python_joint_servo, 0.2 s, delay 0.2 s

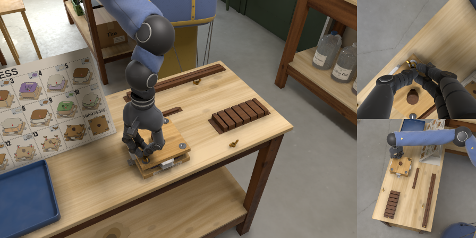R joints 112 20 -129 60 -74 29 -111, 1004 -290 951, 3 -6 -100, -53 -85 4, 0, tips 0 -7 176, 15 8 178, -15 4 177. Torso joints 603. Base. Camera 1572 -300 1626, -70 14 -70, 20 98 0
arm.servo_j([1.948, 0.350, -2.253, 1.044, -1.287, 0.507, -1.936])
arm.gripper.move(0.000)
arm.move_thumb(0.000, -0.007, 0.176)
arm.move_index(0.015, 0.008, 0.178)
arm.move_middle(-0.015, 0.004, 0.177)
torso.move(0.603)
base.move(0.000, 0.000, 0.000)

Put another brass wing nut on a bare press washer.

arm.servo_j([1.943, 0.341, -2.252, 1.028, -1.298, 0.510, -1.912])
arm.move_thumb(0.000, -0.003, 0.175)
arm.move_index(0.015, 0.004, 0.177)
arm.move_middle(-0.015, 0.001, 0.176)
